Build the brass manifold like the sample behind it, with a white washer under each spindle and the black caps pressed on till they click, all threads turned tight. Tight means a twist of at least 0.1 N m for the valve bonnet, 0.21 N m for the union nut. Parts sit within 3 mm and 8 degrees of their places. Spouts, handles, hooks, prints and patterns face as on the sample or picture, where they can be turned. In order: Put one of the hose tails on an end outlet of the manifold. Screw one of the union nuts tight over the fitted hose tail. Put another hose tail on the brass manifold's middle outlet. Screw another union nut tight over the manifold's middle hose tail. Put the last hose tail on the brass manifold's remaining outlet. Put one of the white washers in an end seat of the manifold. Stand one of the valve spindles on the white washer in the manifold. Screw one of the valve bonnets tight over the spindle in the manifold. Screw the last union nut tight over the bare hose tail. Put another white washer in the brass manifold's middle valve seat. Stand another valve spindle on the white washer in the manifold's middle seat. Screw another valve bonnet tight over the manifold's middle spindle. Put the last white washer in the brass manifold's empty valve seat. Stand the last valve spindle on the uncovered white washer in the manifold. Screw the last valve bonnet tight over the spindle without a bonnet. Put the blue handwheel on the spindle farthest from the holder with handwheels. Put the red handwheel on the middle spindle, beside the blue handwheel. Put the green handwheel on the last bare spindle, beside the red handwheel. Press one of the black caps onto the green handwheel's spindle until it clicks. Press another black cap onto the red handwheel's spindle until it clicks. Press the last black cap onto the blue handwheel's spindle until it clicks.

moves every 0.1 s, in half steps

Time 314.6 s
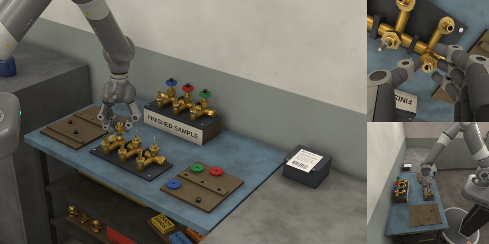C529 R449709620497600502402497520027t500475675i530518676m500525678r470519676e421564563

R501526498
R501520498
hold
hold
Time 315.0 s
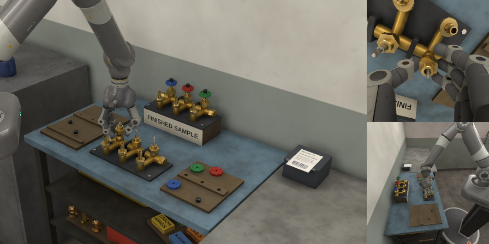C529 R449712619497600502402496520027t500476675i530518676m500526679r470519676e423566564

Ri500499500m500487496r500499500
hold
hold
hold
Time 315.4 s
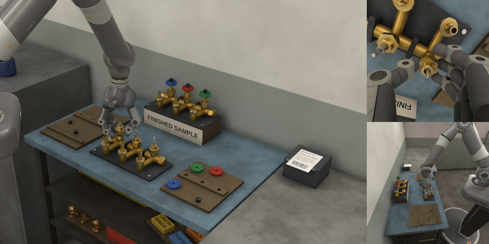C529 R449713619497600502402497520027t500476675i530517676m500526679r470518676e423566564

R497502501498500495500
R497504501495500490500t500506498i500501500m500489497
R497504503497500490500t500505499m500490497r500501500
R497504501498500493500t500504499i500502500
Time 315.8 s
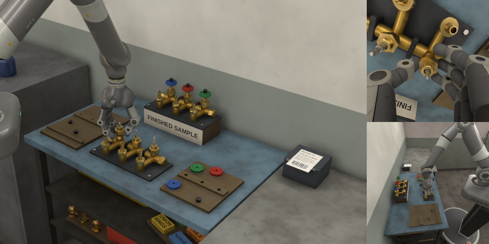C529 R449713620502600500402502520027t500476675i530518676m500526679r470518676e420565568

Ri500502501r500502501
R501502498t500504499m500491498
R500502500
hold
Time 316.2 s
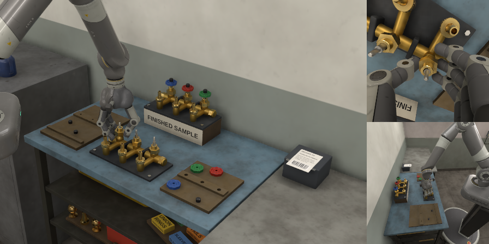C529 R449714620504600499402504520027t500475676i530520677m500525679r470520677e420565569

Rt500504499
hold
R500500500t500503499m500494498
R500502500t500501500m500498500
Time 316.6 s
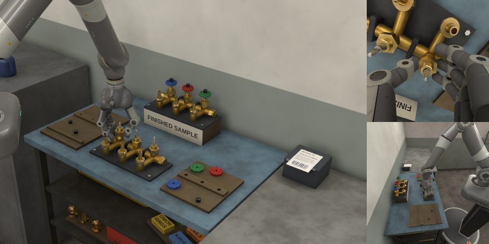C529 R449714620504600499402504520027t500475676i530520677m500525679r470520677e420565569

R500506500t500499500i500501500m500501500r500501500e499502508
Rt500498500i500503500m500502500r500503500e499502508
R500502500t500497500i500504500m500503500r500504500
Rt500496500i500505500m500504500r500505500
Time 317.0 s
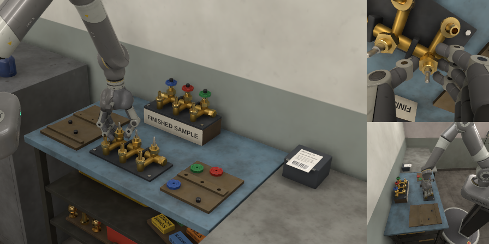C529 R449715620504600499402504520032t500472676i530522677m500528679r470522677e420565570

Rt500495499i500508500m500504499r500507500
R500496500500500504500m500502499r500506500
R500490500502500507500t500497500r500505501
R501490498i500502501
